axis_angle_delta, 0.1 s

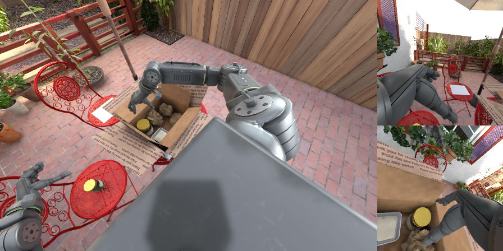R 508 -178 939, -1 0 -100, 52 85 0, 78, tips 13 -6 104, 19 83 106, 5 86 105, -8 34 55, -18 33 50. L 499 201 976, 45 -64 -62, -88 -43 -20, 81, tips 13 10 103, 18 -89 104, 3 -89 105, -11 -90 102, -24 -88 86. Camera 97 -50 1430, 33 -37 -87, -74 -67 0

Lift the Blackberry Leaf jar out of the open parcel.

right position: 1.3 1.5 -4.8; rotation: -0.35 -0.93 -0.12 0.4; gripper: 7.9; thumb: 0.0 -0.1 0.0; index: 0.0 0.3 -0.1; middle: 0.0 0.1 0.0; ring: 0.0 0.0 0.0; little: 0.0 -0.1 0.0
left position: 0.0 0.0 0.0; rotation: -0.38 -0.90 -0.19 0.1
